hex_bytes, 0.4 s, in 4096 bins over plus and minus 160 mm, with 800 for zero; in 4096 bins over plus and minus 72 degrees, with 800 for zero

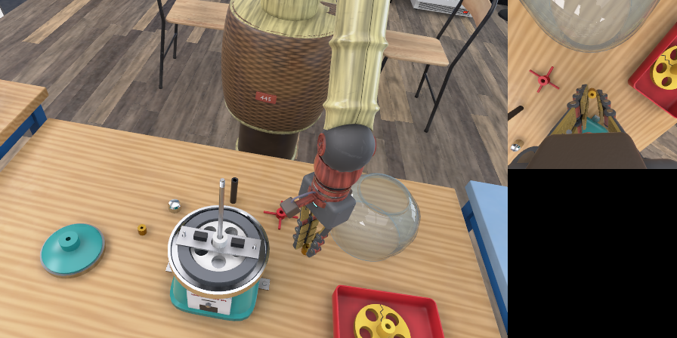R 173 634 394, 0 100 -1, 52 -1 -86, 16. Base. Camera 1422, 7 73 68, 100 -9 0

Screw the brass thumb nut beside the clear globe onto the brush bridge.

6857D13A17FA802633F1E800800800
